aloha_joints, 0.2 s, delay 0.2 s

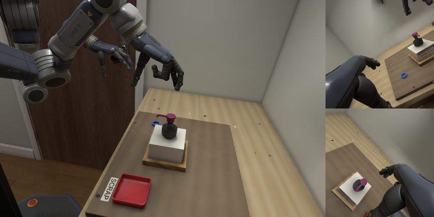R joints -54 68 45 95 -52 -98 -16, 536 -58 291, 0 0 -100, 100 0 0, 96, tips 15 -12 123, 24 105 124, 6 106 125, -10 40 66, -21 39 60. L joints -65 -7 101 137 51 -87 -23, 392 237 212, 39 -21 -90, -88 20 -43, 96, tips 15 12 123, 23 -106 124, 6 -106 125, -10 -40 66, -21 -39 60. Torso joints 590. Base. Camera 500 -583 514, 10 86 -49, 99 -7 8
[-1.127, -0.114, 1.756, 2.396, 0.888, -1.512, -0.402, 1.00, 0.015, 0.012, 0.123, 0.023, -0.106, 0.124, 0.006, -0.106, 0.125, -0.010, -0.040, 0.066, -0.021, -0.039, 0.060, -0.948, 1.195, 0.788, 1.652, -0.908, -1.708, -0.271, 1.00, 0.015, -0.012, 0.123, 0.024, 0.105, 0.124, 0.006, 0.106, 0.125, -0.010, 0.040, 0.066, -0.021, 0.039, 0.060, 0.590, 0.000, 0.000, 0.000]

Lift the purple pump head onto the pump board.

[-0.985, -0.039, 1.547, 2.312, 0.920, -1.492, -0.463, 1.00, 0.015, 0.012, 0.123, 0.023, -0.106, 0.124, 0.005, -0.106, 0.125, -0.010, -0.040, 0.066, -0.022, -0.039, 0.059, -0.948, 1.195, 0.788, 1.652, -0.908, -1.707, -0.271, 1.00, 0.015, -0.012, 0.123, 0.024, 0.105, 0.124, 0.005, 0.106, 0.125, -0.010, 0.040, 0.066, -0.021, 0.039, 0.060, 0.591, 0.000, 0.000, 0.000]
